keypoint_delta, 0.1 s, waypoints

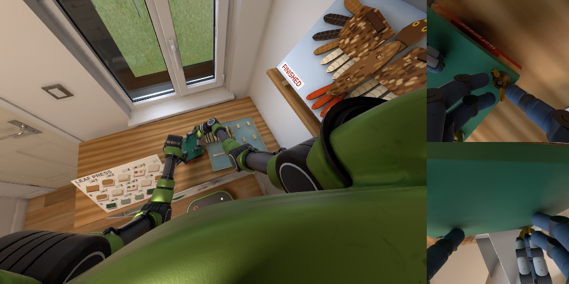R -163 903 405, -54 63 -56, 66 -9 -74, 74, tips 0 -46 145, 12 45 147, -12 45 147. L -201 893 308, 16 96 23, -55 28 -79, 14, tips 0 17 144, 12 -18 146, -12 -9 145. Base. Head -20 64. Camera 1771, 0 90 43, 100 0 0

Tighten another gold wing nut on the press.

R499509498501505503509504498t500495500i500490500m500500500 L498466492495501512504482541t500507501i500494500m500486501 B500500500 E500500
